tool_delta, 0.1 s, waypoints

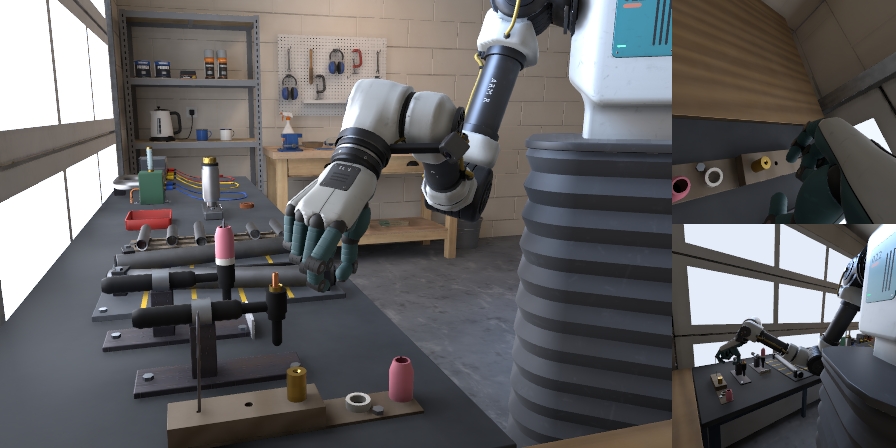R -7 190 564, -15 99 0, -42 -6 -91, 21, tips 17 22 106, 17 72 107, 7 44 74, -10 41 66, -21 39 59. Base. Camera 320, 0 20 98, 100 0 0

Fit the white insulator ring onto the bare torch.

R526508518498498473501t500500500i500501500m500500500r500500500l501500499 B500500500
